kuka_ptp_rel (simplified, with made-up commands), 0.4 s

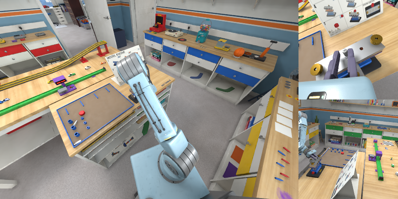R joints -22 46 -34 120 -3 -65 -131, 674 -9 145, 92 11 -37, 12 -99 0, 21. Torso joints 470. Base. Camera 13 157 695, 62 -24 -75, -35 -93 0

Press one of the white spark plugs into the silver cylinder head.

PTP_REL {A1 0.11, A2 -0.62, A3 -0.16, A4 0.15, A5 -1.17, A6 0.74, A7 0.31}
